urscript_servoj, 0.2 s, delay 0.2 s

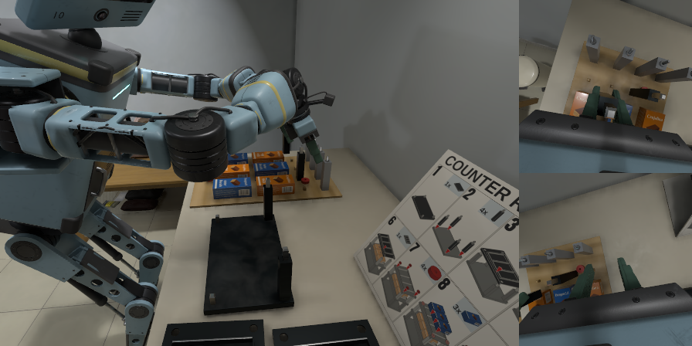R joints 110 27 -78 81 62 -85 57, 666 -160 982, 43 -3 -90, -9 -100 0, 44. L joints 101 15 -71 79 50 -88 56, 652 64 946, 44 0 -90, -2 -100 -1, 22. Torso joints 419. Base. Camera 400 -815 1307, 14 86 -48, 98 -17 -2
servoj([1.9183, 0.4705, -1.3621, 1.4093, 1.0864, -1.4764, 0.9966]) # right
rq_move(154) # right
servoj([1.7591, 0.2627, -1.2326, 1.3707, 0.8809, -1.5312, 0.9842]) # left
rq_move(205) # left
set_torso([0.419])
set_base([0.000, 0.000, 0.0000])

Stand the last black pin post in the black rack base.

servoj([1.9340, 0.2580, -1.3707, 1.2527, 1.0549, -1.4949, 1.0496]) # right
servoj([1.6920, 0.4735, -1.2143, 1.7478, 0.8796, -1.6844, 1.2251]) # left
rq_move(254) # left
